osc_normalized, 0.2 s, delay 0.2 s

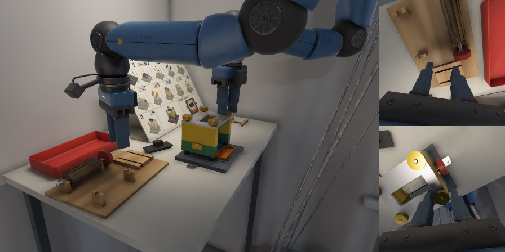R 354 -33 131, 0 0 -100, -35 -94 0, 35. L 528 226 94, 0 -1 -100, 90 -44 0, 36. Base. Camera 129 626 326, 44 -83 -34, -88 -47 2

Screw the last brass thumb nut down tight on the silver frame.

[0.001, -0.005, -0.001, 0.000, 0.001, 0.044, 0.38, 0.000, 0.000, 0.000, 0.000, 0.000, 0.000, 0.23, 0.000, 0.000, 0.000]
